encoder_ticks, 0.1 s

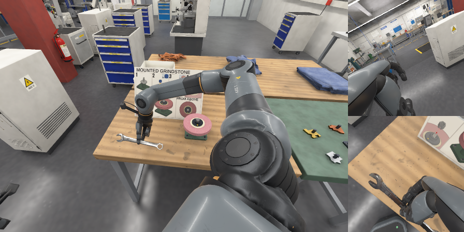R joints 56 81 -78 89 -79 58 -110, 511 -272 941, -30 61 -73, 51 -54 -67, 0, tips 17 38 123, 24 55 124, 6 53 123, -14 43 56. L joints 66 74 -69 128 -147 87 -67, 529 188 1049, 33 -2 -94, -77 -58 -26, 26, tips 17 -17 108, 27 -76 109, 6 -44 75, -13 -40 66. Torso joints 740. Base. Head -49 43. Camera 106 -63 1500, 48 -55 -68, -75 -66 0
2687,2967,1161,3064,1147,2708,796,0,17,38,123,24,55,124,6,53,123,-14,43,56,2799,2891,1258,3507,376,3042,1287,26,17,-17,108,27,-76,109,6,-44,75,-13,-40,66,740,0,0,2048,1495,2537

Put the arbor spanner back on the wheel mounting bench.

2729,2859,1143,2983,1072,2744,784,0,20,64,112,23,39,117,6,39,115,-14,43,56,2799,2892,1258,3508,376,3042,1287,27,17,-17,109,27,-76,109,6,-43,74,-13,-40,66,740,0,0,2048,1496,2537
